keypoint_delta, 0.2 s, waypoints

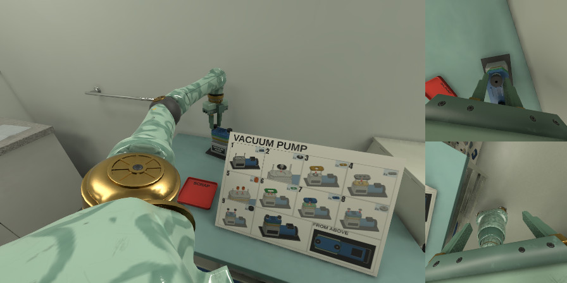R 398 329 -91, 0 100 0, 39 0 -92, 110. L 13 354 685, 0 100 1, 81 0 59, 32. Base. Head 67 33. Camera 1353, 0 55 84, 100 0 0

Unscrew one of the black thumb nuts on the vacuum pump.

R500500500 L500501500495499485507499516 B500500500
